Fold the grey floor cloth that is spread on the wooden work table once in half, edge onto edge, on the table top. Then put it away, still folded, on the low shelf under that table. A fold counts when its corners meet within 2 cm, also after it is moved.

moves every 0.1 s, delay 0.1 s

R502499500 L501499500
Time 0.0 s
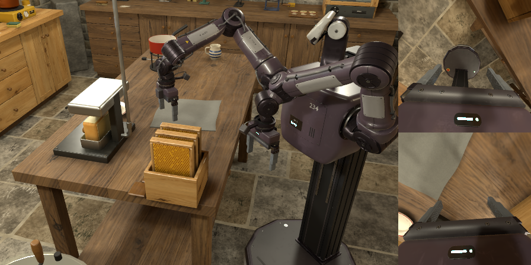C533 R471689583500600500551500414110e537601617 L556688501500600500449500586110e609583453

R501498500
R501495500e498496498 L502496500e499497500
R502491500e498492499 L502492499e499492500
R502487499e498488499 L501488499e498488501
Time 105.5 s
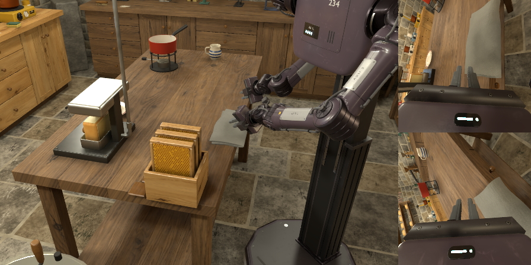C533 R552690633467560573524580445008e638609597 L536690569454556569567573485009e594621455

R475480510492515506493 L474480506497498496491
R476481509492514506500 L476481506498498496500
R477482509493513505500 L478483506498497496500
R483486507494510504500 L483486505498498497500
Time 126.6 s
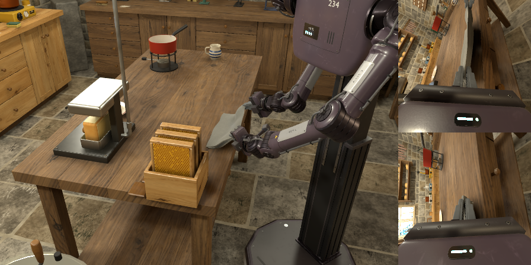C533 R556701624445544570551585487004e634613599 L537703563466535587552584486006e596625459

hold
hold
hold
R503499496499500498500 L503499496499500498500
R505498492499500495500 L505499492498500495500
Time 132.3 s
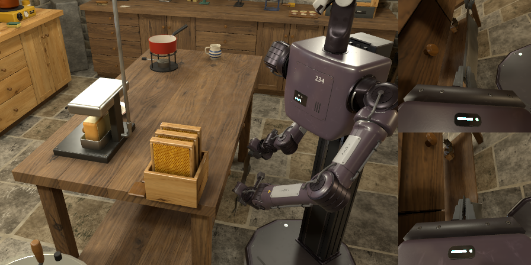C533 R565759607470571563582553480004e638670595 L547762544485555582583553480006e594675442

R501518500e500520500 L500518499e500519499
R501515500e501519500 L500515499e500518498
R501511500e501515500 L501511500e500514497
R500506500e500510500 L501506500e500508498
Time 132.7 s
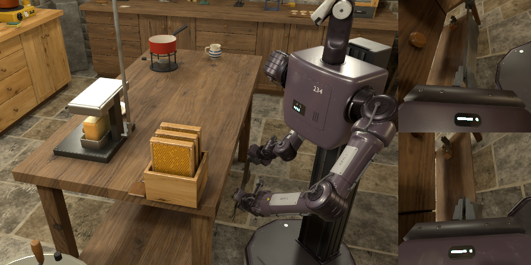C533 R565766607470571563582553480004e639677595 L547769544486555582583553480006e594682441

R500502501
hold
hold
hold
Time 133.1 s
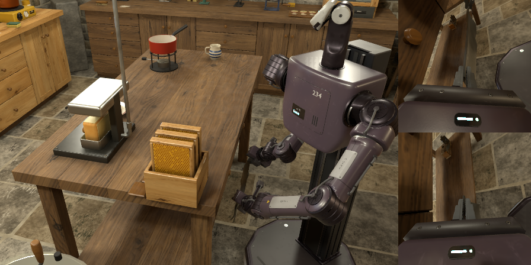C533 R565767607470571563582553480004e639679595 L547771544485555582583553480006e594684441

hold
hold
hold
hold
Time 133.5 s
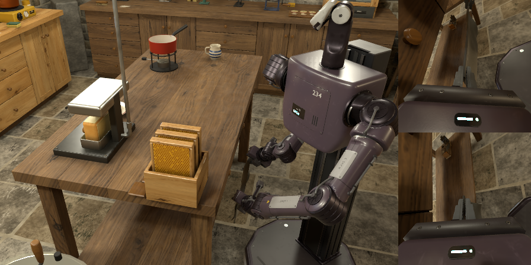C533 R565768607470571563582553480004e639679595 L547771544485555582583553480006e594684441

hold
hold
R501500500
hold
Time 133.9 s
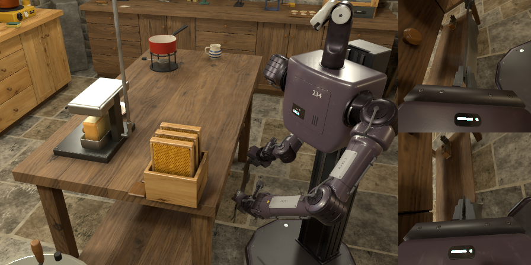C533 R565768607470571563582553480004e639679595 L547771544485555582583553480006e594684441

R501502500 L500502499
R501506500e500508499 L500506499e500507500
R500510501e500513499 L501510500e500512499
R500514501e500516500 L501514500e500515499
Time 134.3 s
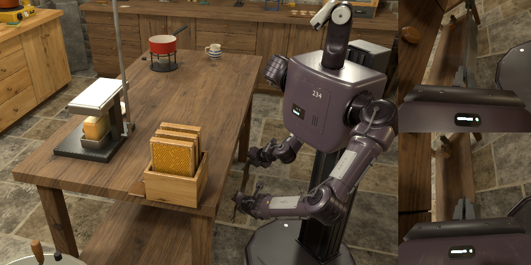C533 R565769607470571563582553480004e639680595 L547772544486555582583553479006e594685441

R501518500e500519500 L500517500e500518500
R501521500e499522499 L501521500e500521501
R501524501e498523499 L501524500e500522502
R501525501e498523499 L501525500e500523503
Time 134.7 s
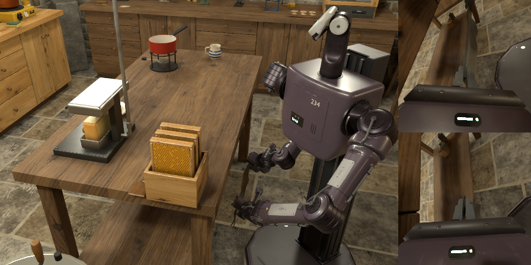C533 R565777607470571563582553480004e639688595 L547780544485555582583553480006e594693441

R500523500e499523499 L501523500e500522502
R501520500e499521499 L500520499e500521500
R501520500e500520500 L500519499e500520500
R501519500e500520500 L501519500e500520500
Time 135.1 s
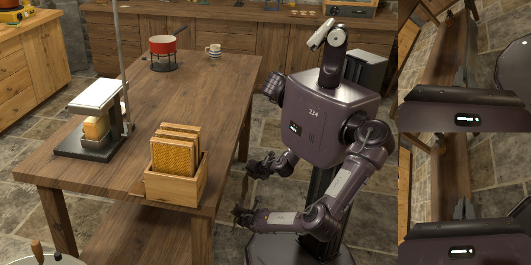C533 R565789607470571563582553480004e638700595 L547792544485555582583553480006e594705442

R501519501e500520500 L501519500e500520500
R501520501e499521500 L501520500e500520500
R501519501e500521500 L500519499e500520500
R500520500e500521499 L500520499e500521500
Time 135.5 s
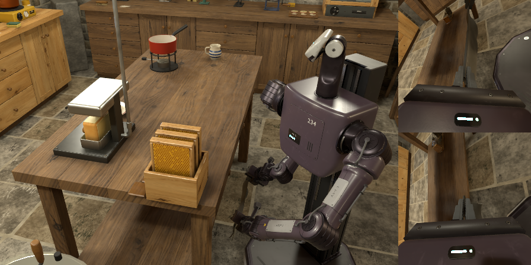C533 R565797607470571563582553480004e638707595 L547800544485555582583553480006e594712442

R501520500e500521499 L500519500e500520500
R501520500e499521500 L501520500e500520500
R501519500e500521500 L501519500e500520500
R500520501e500521500 L501520500e500521500
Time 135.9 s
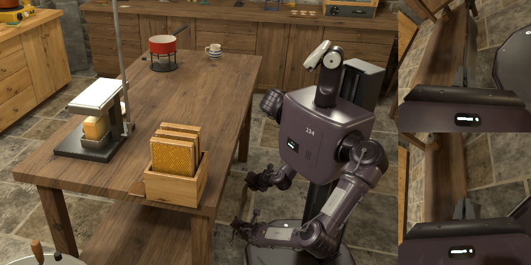C533 R565806607470571563582553480004e638716595 L547809544485555582583553480006e594721442

R500520501e500521499 L500520499e500521500
R501520500e499521499 L500520499e500521501
R501519500e499520500 L500519499e500519500
R500519501e499520500 L500518500e500519500
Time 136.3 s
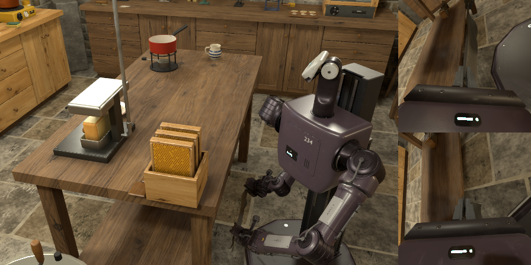C533 R565815607470571563582553480004e638725595 L547818544486555582583553479006e595730442

R500518501e500520500 L500518500e500519500
R501519500e500520500 L501519500e500520500
R501520500e500521499 L501519500e500520500
R501520501e500521499 L501520499e500520500
